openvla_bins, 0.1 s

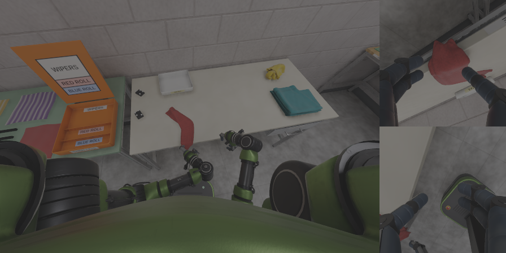R 230 106 808, -2 34 94, 65 72 -25, 43, tips 0 -30 145, 12 29 147, -12 29 147. L -9 149 832, -13 -19 97, -87 -46 -21, 55, tips 0 37 145, 12 -36 146, -12 -36 147. Base. Head 0 62. Camera 1645, 0 -47 -88

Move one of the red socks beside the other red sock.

128 128 128 128 128 128 85 128 128 128 128 128 128 128 128 128 128 130 126 134 125 141 113 128 128 128 128 128 128 128 128 128 128 128 128 128 128
